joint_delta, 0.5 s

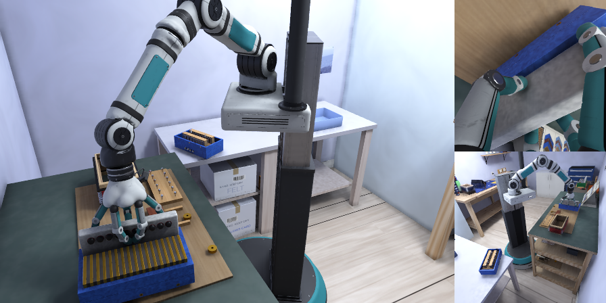R joints -61 52 80 15 41 -66, 342 601 960, -9 19 -98, -42 88 21, 19, tips 0 -20 146, 89 -29 145, 9 15 146, -7 14 147, -89 -29 145. Torso joints 800. Base. Camera 36 1231 1510, 10 -89 -44, -99 -10 -1

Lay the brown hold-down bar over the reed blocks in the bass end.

R504506499516491483485t500529480i501500500m495476485r506473483l500500500 B500500500
